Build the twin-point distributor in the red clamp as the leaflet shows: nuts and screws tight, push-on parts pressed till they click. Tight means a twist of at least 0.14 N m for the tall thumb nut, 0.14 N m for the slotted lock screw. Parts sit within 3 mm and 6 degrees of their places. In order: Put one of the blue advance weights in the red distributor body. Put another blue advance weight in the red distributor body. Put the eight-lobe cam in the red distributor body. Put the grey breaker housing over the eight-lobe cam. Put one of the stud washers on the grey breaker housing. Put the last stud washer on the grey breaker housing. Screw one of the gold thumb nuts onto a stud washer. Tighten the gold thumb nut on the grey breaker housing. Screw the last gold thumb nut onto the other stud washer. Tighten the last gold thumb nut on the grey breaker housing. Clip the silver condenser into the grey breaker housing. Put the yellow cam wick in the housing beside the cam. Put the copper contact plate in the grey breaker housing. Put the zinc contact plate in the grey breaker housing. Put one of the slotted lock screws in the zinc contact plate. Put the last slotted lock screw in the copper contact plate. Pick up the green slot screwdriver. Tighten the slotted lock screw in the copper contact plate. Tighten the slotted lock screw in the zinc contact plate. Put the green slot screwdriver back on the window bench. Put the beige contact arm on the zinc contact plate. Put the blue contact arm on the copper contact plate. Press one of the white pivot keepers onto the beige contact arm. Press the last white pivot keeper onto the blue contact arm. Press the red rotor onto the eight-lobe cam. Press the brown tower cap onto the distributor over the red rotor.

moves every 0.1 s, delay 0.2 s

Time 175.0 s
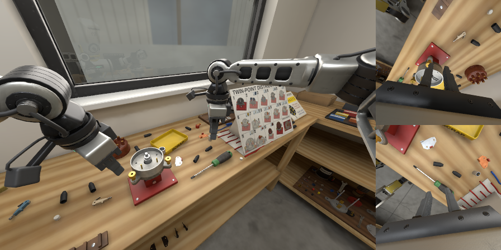C531 R522569346500600499507501600032e583512309 L451565304508597522413496550025e387510252 E482531

R508525548501486500500 L463491490491486502500
R508525548501486500500 L464492491491486502500
R507522543501487500500 L469493493492488501500
R505518534501490500500 L475495494493491501500
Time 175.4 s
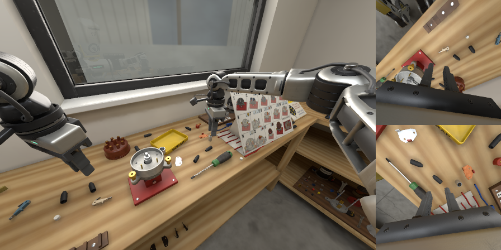C531 R526580366500600499486501599032e575518314 L435562300503600509405500531025e382510244 E482531

R503511521501494500500 L485497496496494501500
R501504509 L494499498
hold
hold
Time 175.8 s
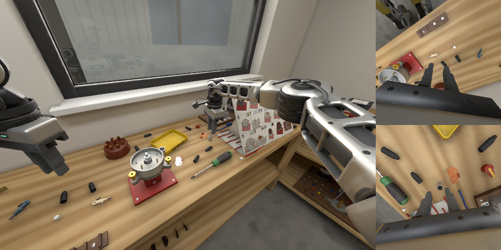C531 R529588381500600499471501596032e564526318 L424559297501600500402501517025e380511240 E482531

hold
hold
R500510500
R499520501
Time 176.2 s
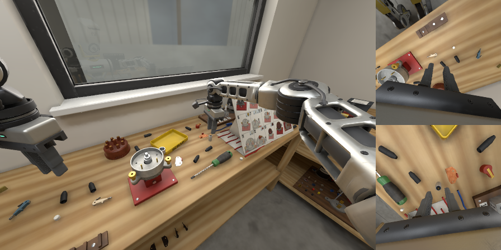C531 R528588381500600500471500596032e564526319 L424559297500600500401500517025e380511240 E482531

R499525500499499500500
R499521500
R500513500
hold
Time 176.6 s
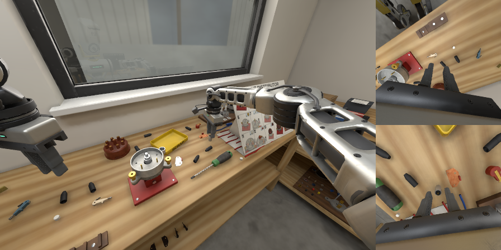C531 R528596381500600499470501595032e563529319 L424559297500600500401500517025e380511240 E482531

R500500500
R500499500500500500468
hold
R500500500
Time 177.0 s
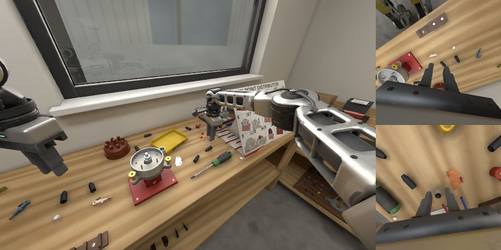C531 R528598381500600499470501595032e563531319 L424559297500600500401500517025e380511240 E482531

hold
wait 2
R494487495500498500500
R487475488500495501500
R477470479500491501500
